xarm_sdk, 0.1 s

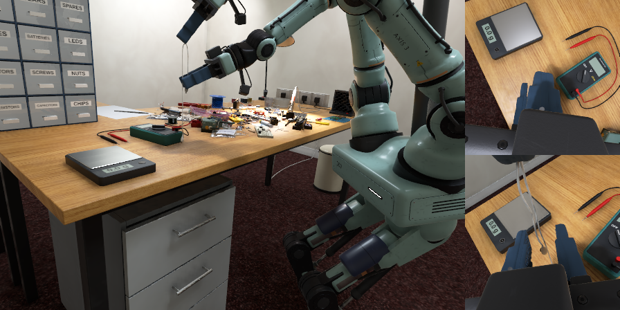R 500 -39 935, 86 20 -47, 23 -97 1, 30. L 509 -38 1042, 58 11 -81, 18 -98 0, 0. Camera 443 717 985, -10 -95 -31, -99 8 7
right.set_servo_cartesian([499.8, -38.8, 934.6, 179.1, -61.9, 13.9])
right.set_gripper_position(274)
left.set_servo_cartesian([508.5, -37.7, 1042.2, -179.8, -36.0, 10.1])
left.set_gripper_position(0)

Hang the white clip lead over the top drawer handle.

right.set_servo_cartesian([477.7, -48.3, 946.6, 179.1, -61.9, 13.9])
left.set_servo_cartesian([508.4, -37.6, 1042.3, -179.8, -36.0, 10.1])
